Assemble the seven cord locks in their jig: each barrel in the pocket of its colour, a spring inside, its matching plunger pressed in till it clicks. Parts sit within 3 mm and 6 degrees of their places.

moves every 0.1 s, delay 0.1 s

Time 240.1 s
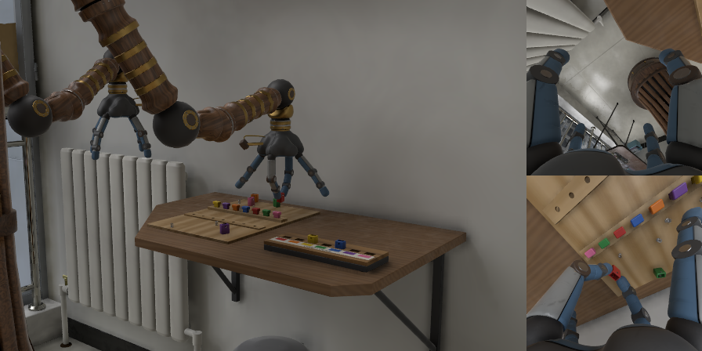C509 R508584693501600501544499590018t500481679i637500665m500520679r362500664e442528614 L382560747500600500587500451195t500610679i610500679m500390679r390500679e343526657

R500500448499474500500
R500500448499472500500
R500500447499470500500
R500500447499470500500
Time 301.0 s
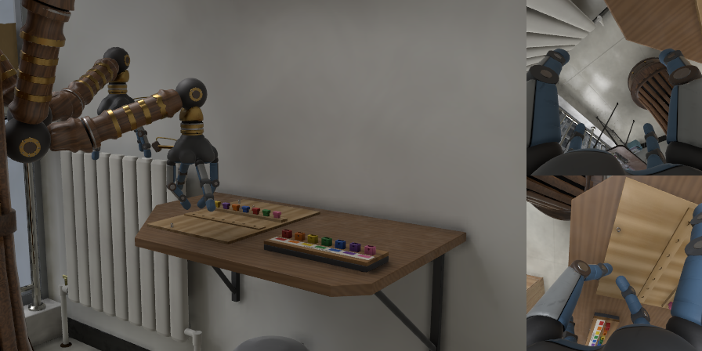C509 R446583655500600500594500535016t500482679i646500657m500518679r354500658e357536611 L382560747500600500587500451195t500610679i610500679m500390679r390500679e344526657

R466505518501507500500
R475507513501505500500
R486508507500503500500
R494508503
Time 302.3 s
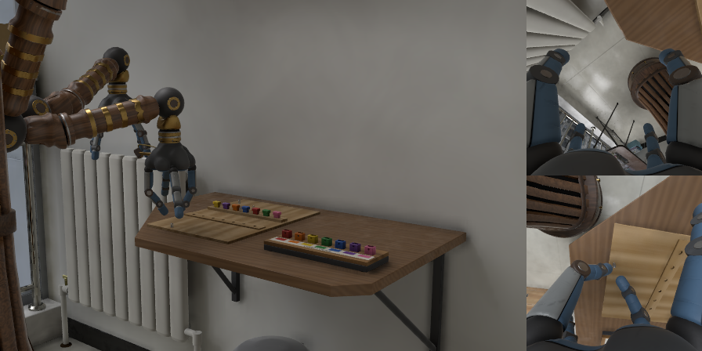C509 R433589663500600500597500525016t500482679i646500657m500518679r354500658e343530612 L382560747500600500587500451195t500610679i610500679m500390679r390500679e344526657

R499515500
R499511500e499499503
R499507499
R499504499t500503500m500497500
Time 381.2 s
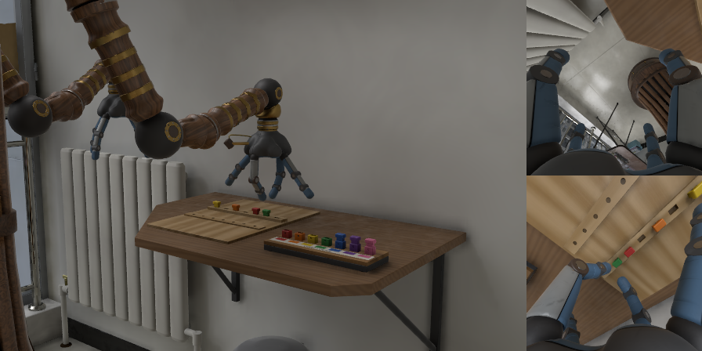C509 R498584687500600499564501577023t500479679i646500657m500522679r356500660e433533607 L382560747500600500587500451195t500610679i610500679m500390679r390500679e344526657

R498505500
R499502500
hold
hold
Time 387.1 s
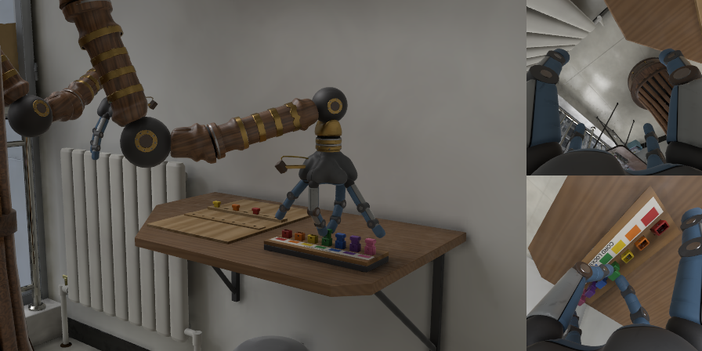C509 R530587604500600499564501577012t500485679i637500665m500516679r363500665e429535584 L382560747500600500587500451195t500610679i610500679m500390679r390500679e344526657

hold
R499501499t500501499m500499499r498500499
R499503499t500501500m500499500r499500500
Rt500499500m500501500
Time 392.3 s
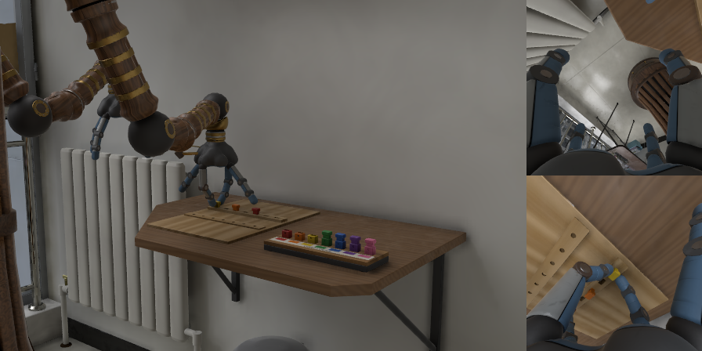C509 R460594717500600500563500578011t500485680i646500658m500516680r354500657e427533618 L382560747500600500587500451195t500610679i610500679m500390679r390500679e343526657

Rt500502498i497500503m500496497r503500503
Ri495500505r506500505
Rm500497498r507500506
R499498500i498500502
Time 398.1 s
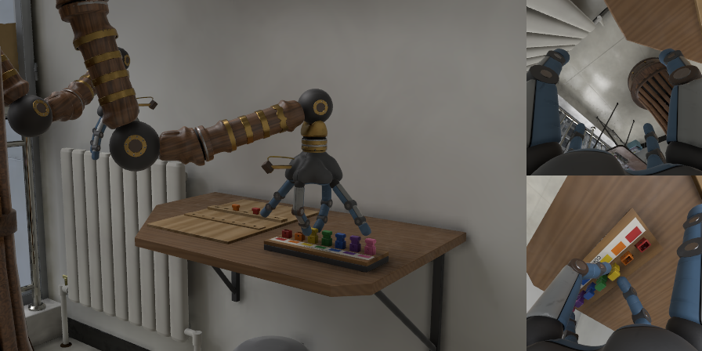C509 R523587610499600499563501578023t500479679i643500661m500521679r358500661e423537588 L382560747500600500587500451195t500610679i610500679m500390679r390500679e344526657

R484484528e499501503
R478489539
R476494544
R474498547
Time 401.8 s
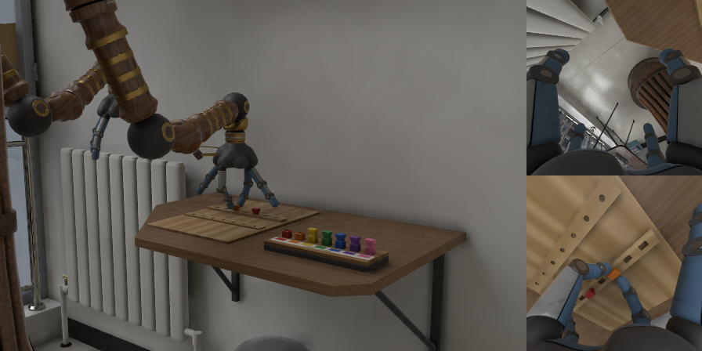C509 R475594706499600500563500577019t500481679i646500658m500520679r354500658e428534613 L382560747500600500587500451195t500610679i610500679m500390679r390500679e343526657

Rt500505500m500494500
Rt500501500m500498499
Rt500502498i497500502m500496497r502500502
Ri496500504r503500503
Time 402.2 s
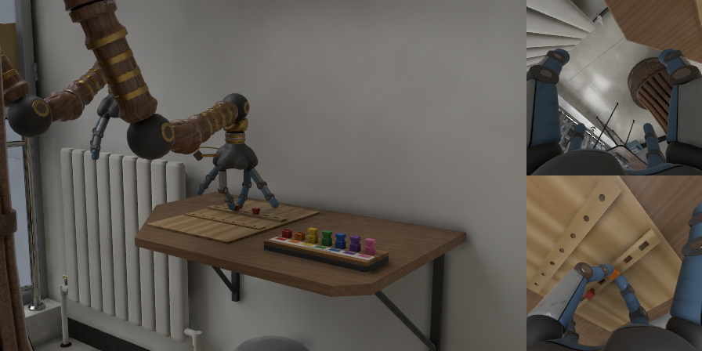C509 R475594706500600500563500577012t500484680i646500658m500516680r354500658e428534613 L382560747500600500587500451195t500610679i610500679m500390679r390500679e343526657

Ri494500505r504500503
Ri495500504r503500503
R499493499
R499487498i497500502r504500503
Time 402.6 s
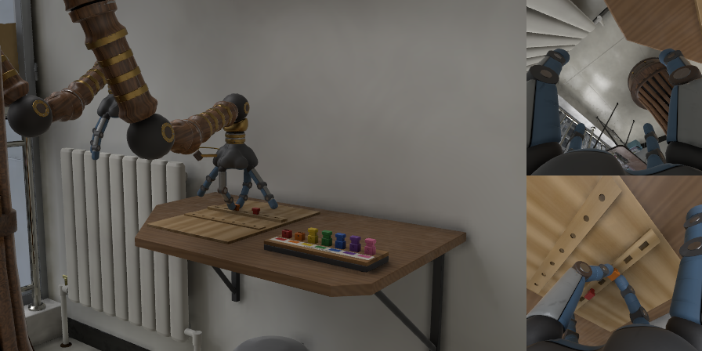C509 R475594706500600500563500577011t500484679i640500663m500515679r358500661e428534613 L382560747500600500587500451195t500610679i610500679m500390679r390500679e344526657

R502477493r502500502
R505468486
R511470474r502500501
R517478462r500500499e497503485
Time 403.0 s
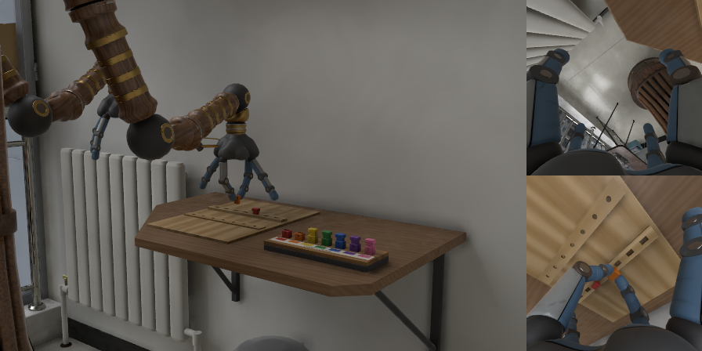C509 R476585703500600500563500577011t500484679i637500665m500515679r360500663e428535612 L382560747500600500587500451195t500610679i610500679m500390679r390500679e344526657

R520488455r500500499e493504482
R521496452r501500501e489505483
R521499452
R522499452
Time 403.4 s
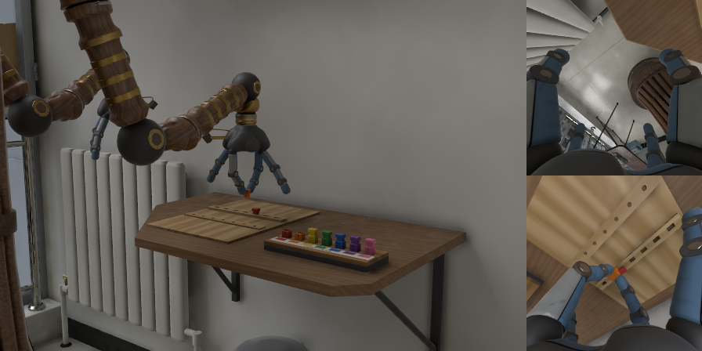C509 R485579682500600501563499577011t500484679i637500665m500515679r362500664e421538603 L382560747500600500587500451195t500610679i610500679m500390679r390500679e344526657

R522500452
R522500452
R521500452
R521499452
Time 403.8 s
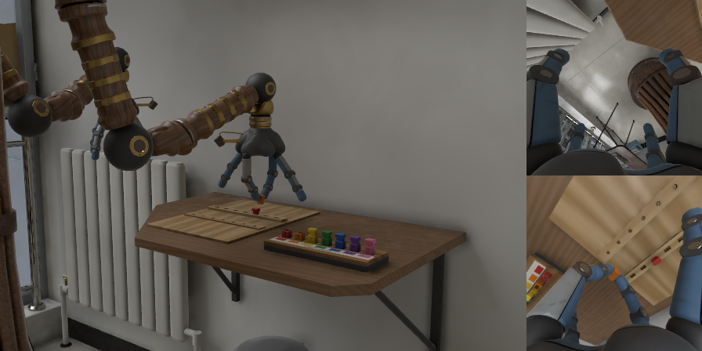C509 R495579661499600501563500578011t500484679i637500665m500515679r363500665e416539599 L382560747500600500587500451195t500610679i610500679m500390679r390500679e344526657

R521499452
R521499452
R521499452
R521499453
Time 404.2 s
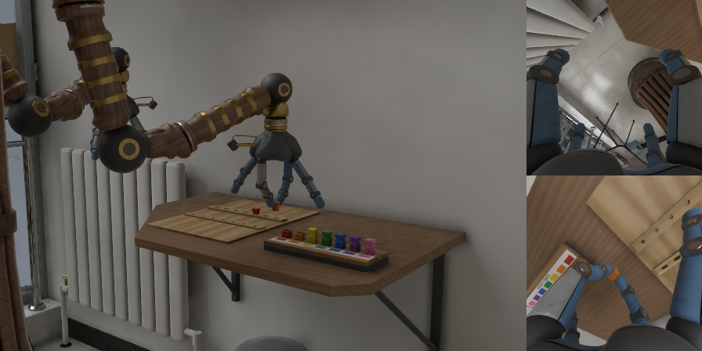C509 R503579643499600501563500578011t500484679i637500665m500515679r363500665e415539596 L382560747500600500587500451195t500610679i610500679m500390679r390500679e344526657

R521500455
R519500459e509498488
R514503466e507498489
R510506474
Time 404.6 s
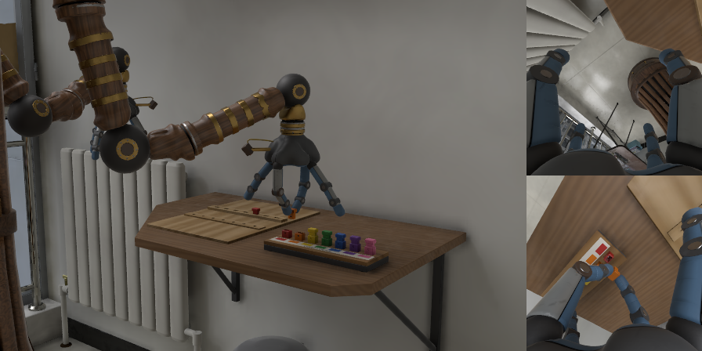C509 R513580621499600501563500578011t500484679i637500665m500515679r363500665e417539591 L382560747500600500587500451195t500610679i610500679m500390679r390500679e344526657

R506506485
R502506494
R499504499
hold
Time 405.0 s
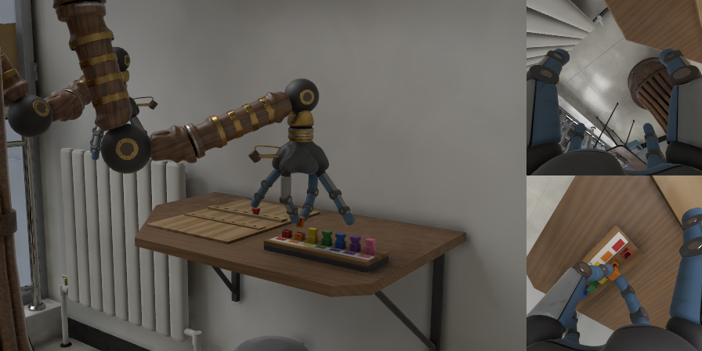C509 R515583615499600500563500577011t500484679i637500665m500515679r363500665e418539590 L382560747500600500587500451195t500610679i610500679m500390679r390500679e344526657

hold
R499501499
R499503499
R499504500
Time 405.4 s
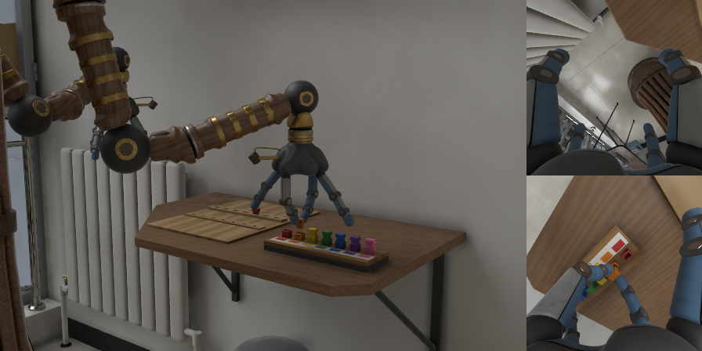C509 R515584615500600500563500577011t500484679i637500665m500515679r363500665e417539590 L382560747500600500587500451195t500610679i610500679m500390679r390500679e344526657

R498504500
R498504500
R499503499
R499502499
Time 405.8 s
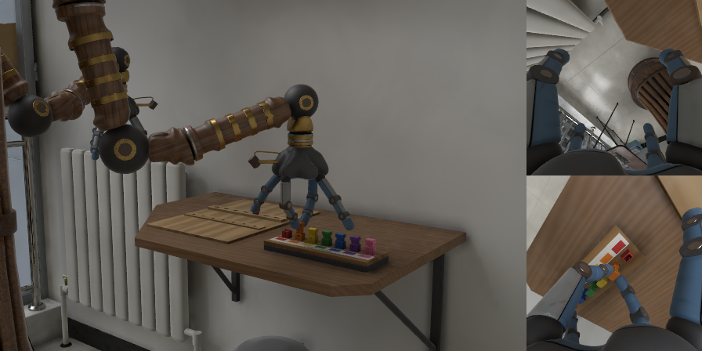C509 R515586616500600500563500577011t500484679i637500665m500515679r363500665e417539591 L382560747500600500587500451195t500610679i610500679m500390679r390500679e344526657

hold
R498499500
hold
hold
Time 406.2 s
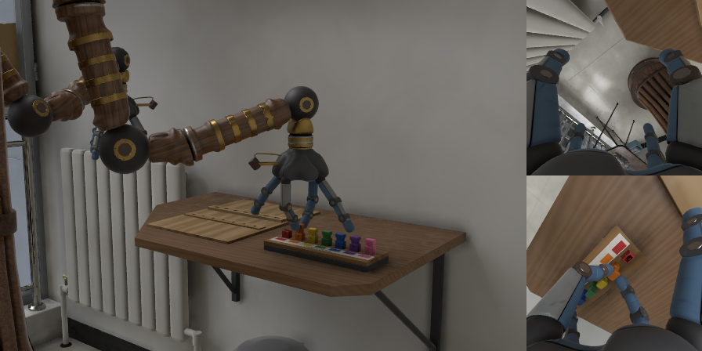C509 R515587615500600500563500577011t500484679i637500665m500515679r363500665e416539591 L382560747500600500587500451195t500610679i610500679m500390679r390500679e344526657

hold
R499501500t500501499m500499499
R499503500t500499500m500499500
R499503500m500501500
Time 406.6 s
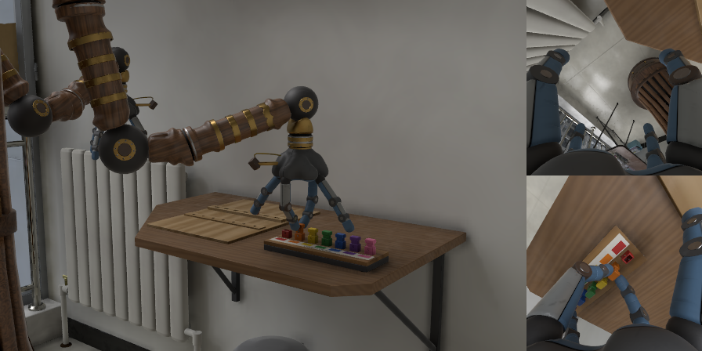C509 R515587616500600500563500577012t500484679i637500665m500516679r363500665e416539591 L382560747500600500587500451195t500610679i610500679m500390679r390500679e344526657

Rt500498500m500502500
Rt500498500m500503500
Rt500497500m500503500
Rt500497500i504500497m500504500r496500497
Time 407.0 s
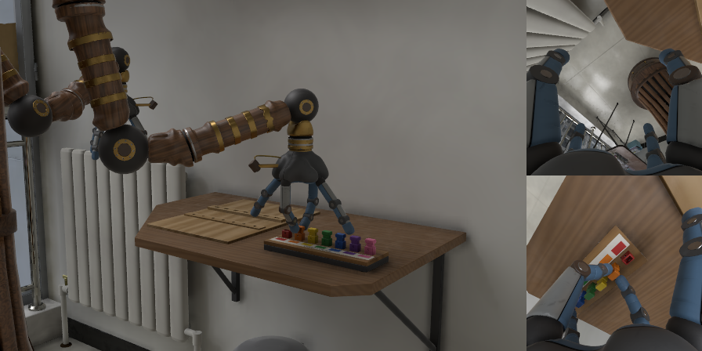C509 R515588616500600500563500577016t500482679i637500665m500517679r363500665e416539591 L382560747500600500587500451195t500610679i610500679m500390679r390500679e344526657

R498498499i506500495r494500495
R498493500i507500494r493500494
R498487502i505500496r495500495
R494484514i504500497r496500497
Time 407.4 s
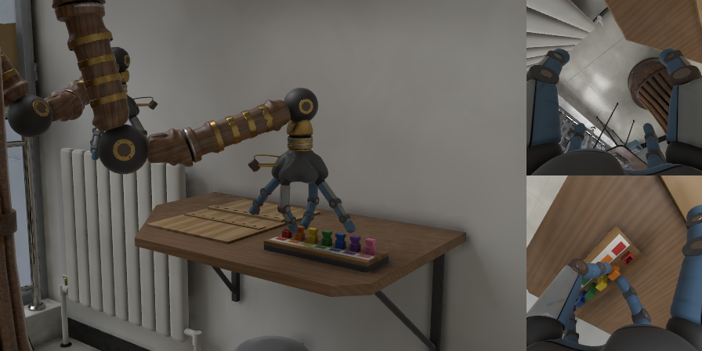C509 R515587616500600500563500577022t500479679i642500661m500521679r358500661e416539591 L382560747500600500587500451195t500610679i610500679m500390679r390500679e344526657

R489484528
R485488541
R482494547
R481498549
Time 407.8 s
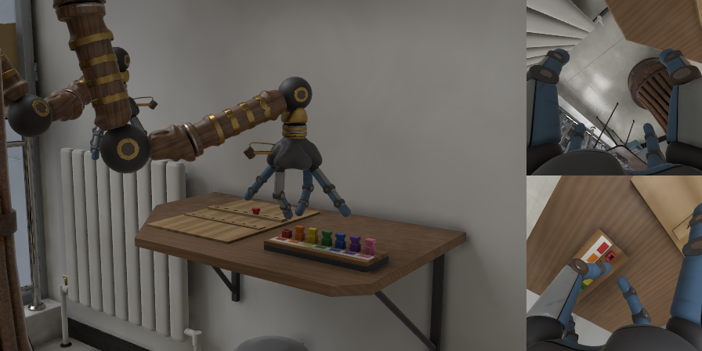C509 R511581629500600500563500577023t500479679i646500657m500521679r354500658e417539594 L382560747500600500587500451195t500610679i610500679m500390679r390500679e344526657

R482499549
R482499549
R481499550e511497506
R481499550
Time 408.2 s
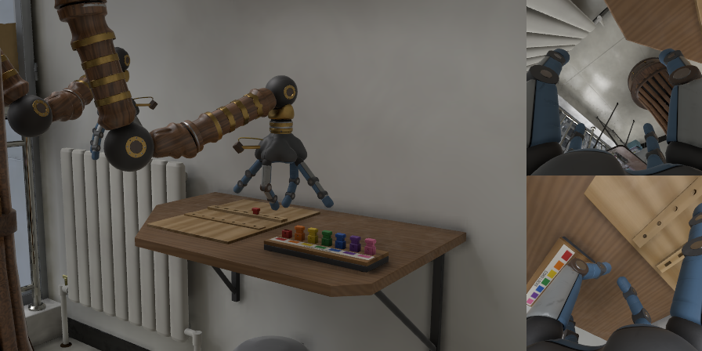C509 R504581649500600499564501577023t500479679i646500657m500521679r354500658e419538597 L382560747500600500587500451195t500610679i610500679m500390679r390500679e344526657

R482499549
R482499549
R481499549
R482500547
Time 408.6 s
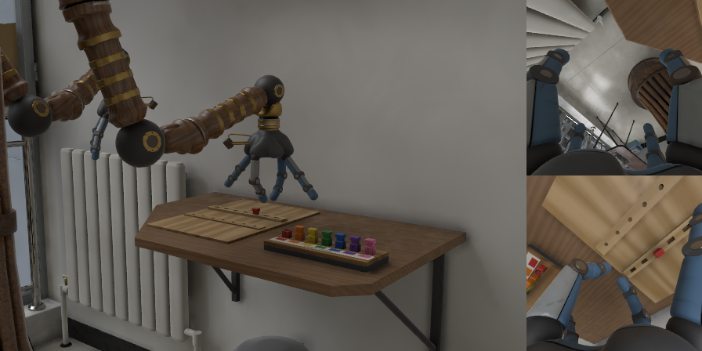C509 R496581674500600499564501577023t500479679i646500657m500521679r354500658e426536603 L382560747500600500587500451195t500610679i610500679m500390679r390500679e343526657

R483501543
R487504535
R490507526
R494508514
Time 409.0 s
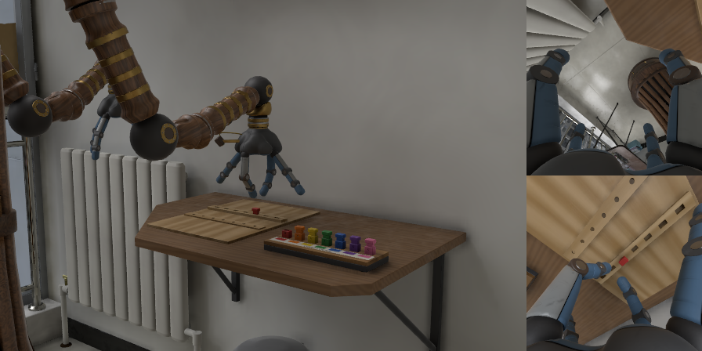C509 R491583691500600499563501577023t500479679i646500657m500521679r354500658e432533609 L382560747500600500587500451195t500610679i610500679m500390679r390500679e343526657

R497507505
R499504500
hold
hold
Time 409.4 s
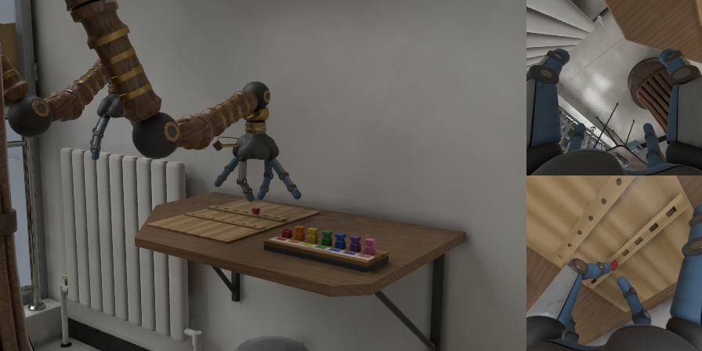C509 R490586694500600500563500577023t500479679i646500657m500521679r354500658e431533609 L382560747500600500587500451195t500610679i610500679m500390679r390500679e343526657

hold
R498503499
R497508499
R497512498
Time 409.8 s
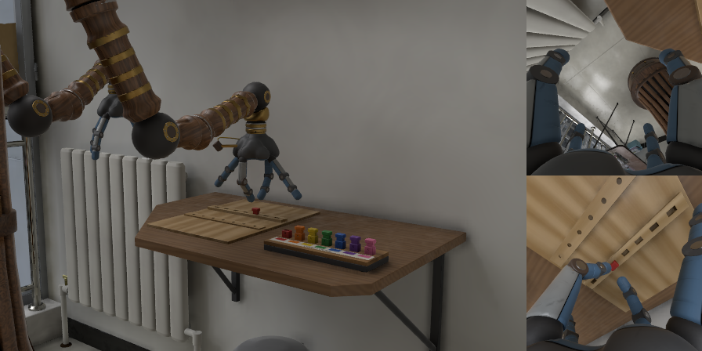C509 R490587694500600500563500577023t500479679i646500657m500521679r354500658e430534609 L382560747500600500587500451195t500610679i610500679m500390679r390500679e343526657

R498513498
R498512499e502500498
R498510500t500503500m500497500
R499506499500500499500t500505500m500494500
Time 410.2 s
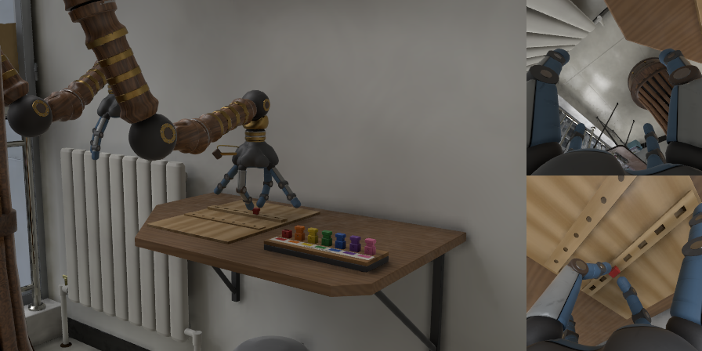C509 R489592693499600500563500577023t500479679i646500657m500521679r354500658e430534608 L382560747500600500587500451195t500610679i610500679m500390679r390500679e343526657

R499502499t500505500
Rt500505500m500494499
R499499500t500505500m500494499
Rt500502499i499500501m500496498
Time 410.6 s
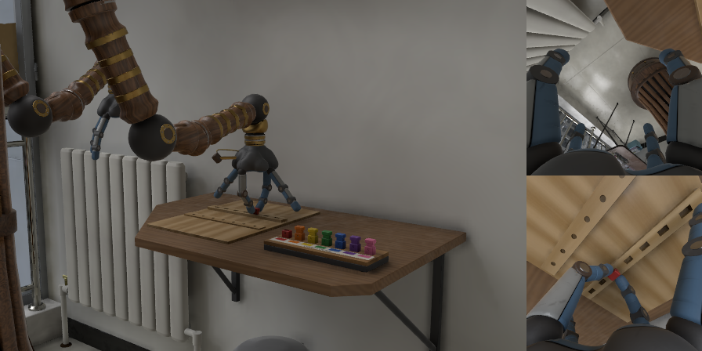C509 R489594693500600500563500577012t500484679i646500657m500516680r354500658e429534608 L382560747500600500587500451195t500610679i610500679m500390679r390500679e344526657

Rt500501498i496500503r502500502
Ri496500504m500496497r504500503
Ri495500504r504500503
R499498499i495500504r503500503
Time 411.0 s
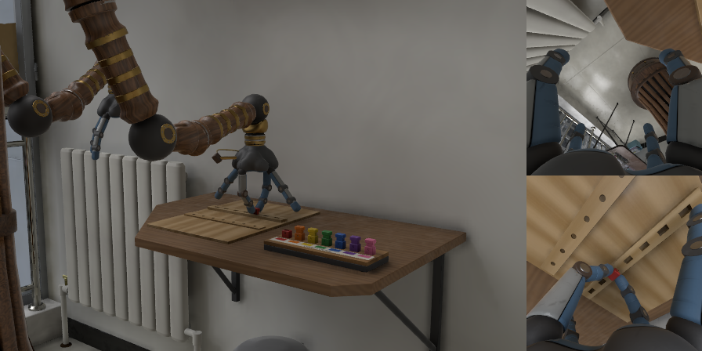C509 R489594693500600500563500577012t500484679i643500660m500516679r356500659e429534608 L382560747500600500587500451195t500610679i610500679m500390679r390500679e344526657

R499493499r505500504
R499486498
R500476493i498500501m500497499r503500502
R503469485
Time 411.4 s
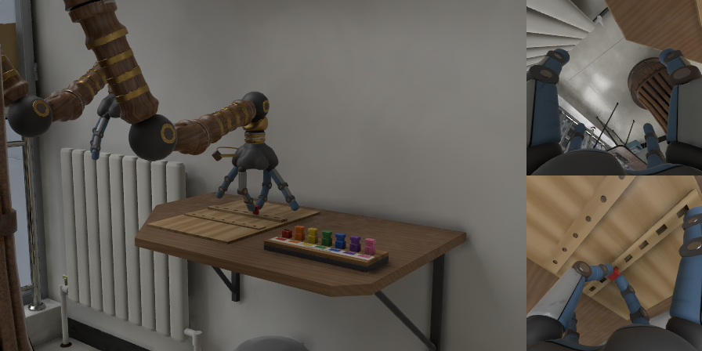C509 R489590693500600500563500577012t500484679i638500664m500515679r362500664e429534608 L382560747500600500587500451195t500610679i610500679m500390679r390500679e344526657

R507471471i499500501r501500500
R510479460
R512488453499500501500
R513496450
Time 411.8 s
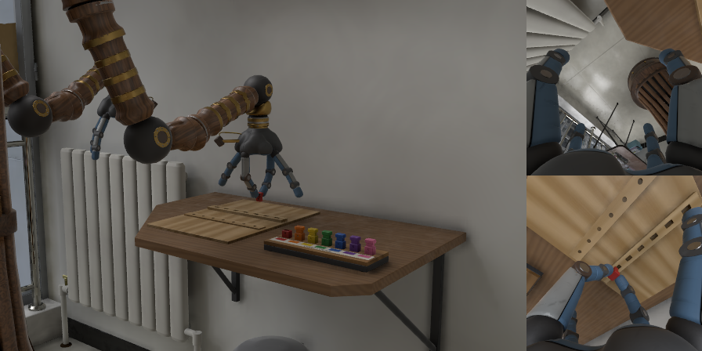C509 R493580679500600501563499578012t500484679i637500665m500516679r364500665e425537603 L382560747500600500587500451195t500610679i610500679m500390679r390500679e344526657

R513500450
R513500450499501500500
R513500450
R512500449498501500500
